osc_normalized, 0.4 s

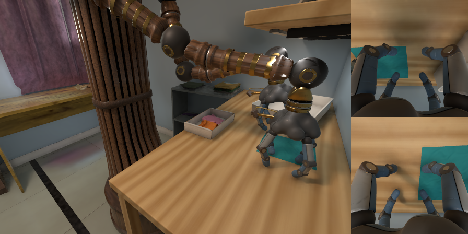R 795 17 819, 0 0 -100, 67 74 0, 94, tips 0 -56 179, 56 2 179, 0 58 179, -57 0 179. L 728 233 850, 20 0 -98, -71 69 -15, 93, tips 0 56 179, 56 0 179, 0 -56 179, -56 0 179. Base. Camera 825 -540 1178, -62 68 -40, 75 66 -4

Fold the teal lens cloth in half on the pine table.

[-0.001, -0.033, 0.001, 0.000, 0.000, 0.000, 0.06, 0.000, 0.000, 0.000, 0.001, -0.011, 0.001, 0.002, -0.010, -0.004, 0.000, 0.000, 0.000, 0.000, 0.000, 0.000, 0.000, 0.000, 0.000, 0.05, 0.000, 0.000, 0.000, 0.000, 0.000, 0.000, 0.000, 0.000, 0.000, 0.000, 0.000, 0.000, 0.000, 0.000, 0.000]
